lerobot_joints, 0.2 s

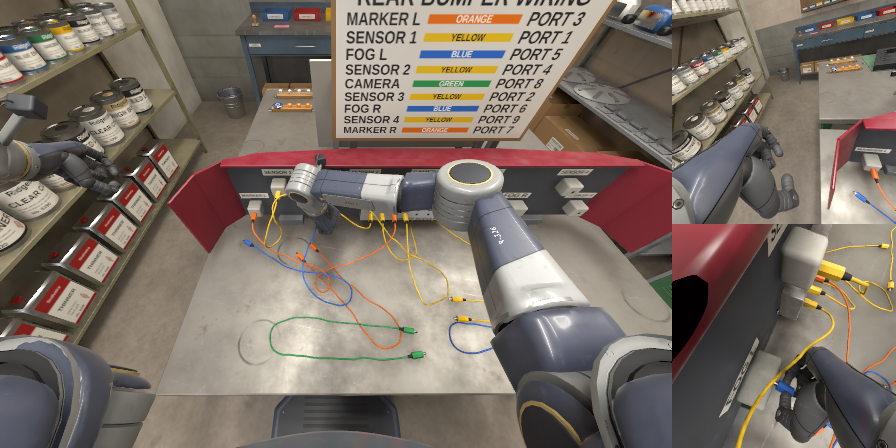R joints -4 82 -100 62 -110 80 -6, 559 59 873, 35 45 -82, -5 -86 -50, 1, tips 15 36 105, 19 58 108, 6 46 63, -10 43 55, -22 42 50. L joints 84 73 -53 97 -109 85 -142, 471 446 1104, 19 -33 -93, -87 -50 0, 15, tips 18 -26 106, 17 -69 107, 6 -44 74, -10 -41 66, -22 -40 59. Torso joints 581. Base. Head 0 52. Camera 104 1 1435, 62 0 -79, 0 -100 0
{"right_j1.pos": -3.7, "right_j2.pos": 81.7, "right_j3.pos": -100.3, "right_j4.pos": 61.6, "right_j5.pos": -110.1, "right_j6.pos": 80.0, "right_j7.pos": -6.4, "right_grip.pos": 1, "right_thumb_x.pos": 14.6, "right_thumb_y.pos": 35.8, "right_thumb_z.pos": 104.6, "right_index_x.pos": 18.6, "right_index_y.pos": 58.5, "right_index_z.pos": 108.0, "right_middle_x.pos": 6.4, "right_middle_y.pos": 45.6, "right_middle_z.pos": 62.6, "right_ring_x.pos": -10.1, "right_ring_y.pos": 43.3, "right_ring_z.pos": 55.3, "right_little_x.pos": -22.1, "right_little_y.pos": 41.8, "right_little_z.pos": 50.3, "left_j1.pos": 84.1, "left_j2.pos": 73.4, "left_j3.pos": -52.9, "left_j4.pos": 96.8, "left_j5.pos": -109.3, "left_j6.pos": 85.2, "left_j7.pos": -142.0, "left_grip.pos": 16, "left_thumb_x.pos": 17.6, "left_thumb_y.pos": -25.9, "left_thumb_z.pos": 106.0, "left_index_x.pos": 17.3, "left_index_y.pos": -68.6, "left_index_z.pos": 107.5, "left_middle_x.pos": 6.3, "left_middle_y.pos": -43.5, "left_middle_z.pos": 74.3, "left_ring_x.pos": -9.9, "left_ring_y.pos": -40.6, "left_ring_z.pos": 66.1, "left_little_x.pos": -21.6, "left_little_y.pos": -39.5, "left_little_z.pos": 59.3, "t1.pos": 580.7, "forward.pos": 0.0, "left.pos": 0.0, "turn_left.pos": 0.0, "pan.pos": -0.1, "tilt.pos": 52.0}

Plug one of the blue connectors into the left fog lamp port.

{"right_j1.pos": -3.4, "right_j2.pos": 81.8, "right_j3.pos": -100.3, "right_j4.pos": 61.7, "right_j5.pos": -110.6, "right_j6.pos": 79.6, "right_j7.pos": -6.6, "right_grip.pos": 0, "right_thumb_x.pos": 19.9, "right_thumb_y.pos": 54.1, "right_thumb_z.pos": 94.2, "right_index_x.pos": 22.3, "right_index_y.pos": 37.2, "right_index_z.pos": 94.9, "right_middle_x.pos": 6.4, "right_middle_y.pos": 45.6, "right_middle_z.pos": 62.7, "right_ring_x.pos": -10.2, "right_ring_y.pos": 43.4, "right_ring_z.pos": 55.0, "right_little_x.pos": -21.5, "right_little_y.pos": 41.3, "right_little_z.pos": 51.1, "left_j1.pos": 84.0, "left_j2.pos": 73.4, "left_j3.pos": -52.9, "left_j4.pos": 96.6, "left_j5.pos": -109.4, "left_j6.pos": 85.2, "left_j7.pos": -142.0, "left_grip.pos": 16, "left_thumb_x.pos": 17.6, "left_thumb_y.pos": -25.8, "left_thumb_z.pos": 106.0, "left_index_x.pos": 17.2, "left_index_y.pos": -69.3, "left_index_z.pos": 107.6, "left_middle_x.pos": 6.3, "left_middle_y.pos": -43.5, "left_middle_z.pos": 74.4, "left_ring_x.pos": -10.0, "left_ring_y.pos": -40.7, "left_ring_z.pos": 65.5, "left_little_x.pos": -21.2, "left_little_y.pos": -39.6, "left_little_z.pos": 59.1, "t1.pos": 580.9, "forward.pos": 0.1, "left.pos": 0.0, "turn_left.pos": 0.0, "pan.pos": -0.3, "tilt.pos": 52.0}
